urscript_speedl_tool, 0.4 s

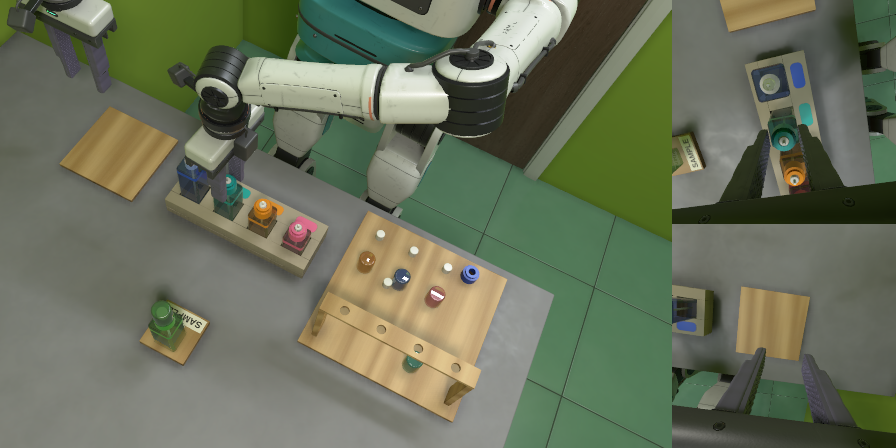R -290 820 666, 0 100 0, -90 0 44, 47. L -61 885 523, 0 100 0, 51 0 86, 37. Base. Camera 1008, 11 88 46, 99 -13 0

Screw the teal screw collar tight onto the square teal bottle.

speedl(in_tool([0.000, 0.000, 0.000, 0.00, 0.00, 0.00]), a=5) # right
rq_move(162) # right
speedl(in_tool([-0.001, -0.001, 0.000, 0.01, 0.00, -0.01]), a=5) # left
rq_move(212) # left
set_base([0.000, 0.000, 0.000])
